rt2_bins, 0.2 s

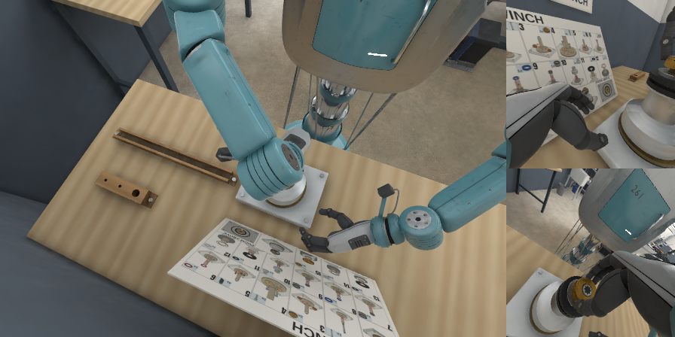R 422 -52 207, 1 0 -100, -98 20 -1, 44, tips 15 17 124, 21 76 125, 4 76 125. L 500 58 83, -26 -66 -71, -92 39 -3, 54, tips 15 -12 124, 21 -81 125, 5 -81 126. Base. Camera 643 -20 725, -32 -17 -93, -39 92 -4

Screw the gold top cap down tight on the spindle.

0 129 129 128 127 127 44 178 128 128 128 128 128 128 128 128 128 128 128 128 128 128 128 109 128 128 128 128 128 128 128 128 128 128 128 128
